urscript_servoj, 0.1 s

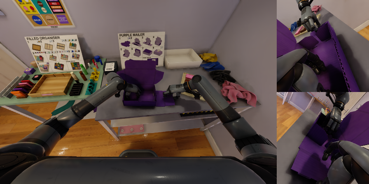R joints 13 48 -14 99 91 -73 -62, 516 -234 14, 4 18 -98, 19 96 19, 31, tips 17 13 108, 27 77 109, 6 44 75, -13 40 66. L joints 28 36 -41 107 61 -67 -25, 513 37 19, 1 0 -100, -25 97 0, 48, tips 17 -13 124, 26 -76 125, 6 -79 124, -15 -79 121. Torso joints 604. Base. Head 0 53. Camera 121 -2 591, 61 0 -79, 0 -100 0
servoj([0.2264, 0.8305, -0.2515, 1.7305, 1.5857, -1.2706, -1.0795]) # right
rq_move(174) # right
set_thumb([0.017, 0.013, 0.108]) # right
set_index([0.027, 0.077, 0.109]) # right
set_middle([0.006, 0.044, 0.075]) # right
set_ring([-0.013, 0.040, 0.066]) # right
servoj([0.4858, 0.6208, -0.7105, 1.8662, 1.0610, -1.1691, -0.4399]) # left
rq_move(127) # left
set_thumb([0.017, -0.013, 0.124]) # left
set_index([0.026, -0.076, 0.125]) # left
set_middle([0.006, -0.079, 0.124]) # left
set_ring([-0.015, -0.079, 0.121]) # left
set_torso([0.604])
set_base([0.000, 0.000, 0.0000])
set_head([0.0003, 0.9193])

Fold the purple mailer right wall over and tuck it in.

servoj([0.2308, 0.8219, -0.2345, 1.7414, 1.6188, -1.2751, -1.0670]) # right
rq_move(217) # right
set_thumb([0.018, 0.019, 0.106]) # right
servoj([0.4782, 0.6136, -0.7225, 1.8418, 1.0568, -1.1531, -0.4559]) # left
rq_move(140) # left
set_thumb([0.019, -0.021, 0.123]) # left
set_index([0.027, -0.083, 0.125]) # left
set_torso([0.603])
set_base([0.000, 0.000, -0.0001])
